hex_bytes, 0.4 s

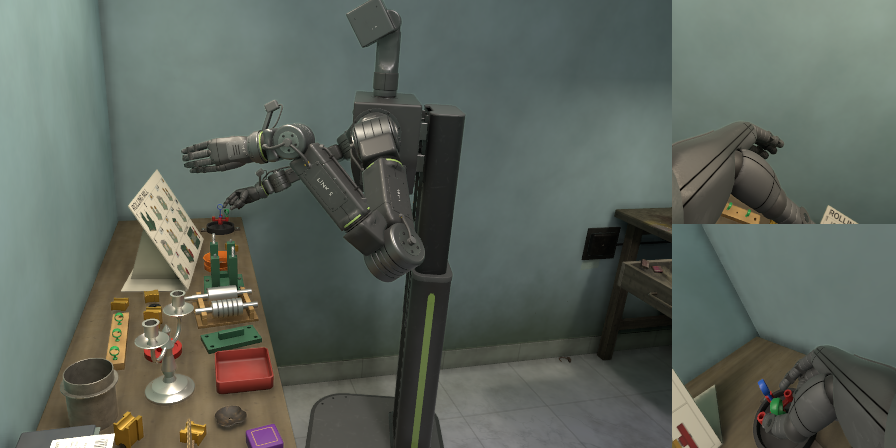R -352 602 1855, -58 51 -64, -70 10 71, 19, tips 13 17 104, 13 61 105, 5 36 62, -9 34 55, -18 33 50. L -253 246 1123, -59 31 74, 78 -1 62, 81, tips 13 10 103, 18 -89 104, 3 -90 105, -11 -90 102, -24 -88 86. Base. Camera 689, 2 33 94, 100 -5 0

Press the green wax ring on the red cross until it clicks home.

8317FA7E87D44A7760C2C800800800800800800800800800800800800800800800800800800800800800000800800800800800800800800800800800800800800800800800800
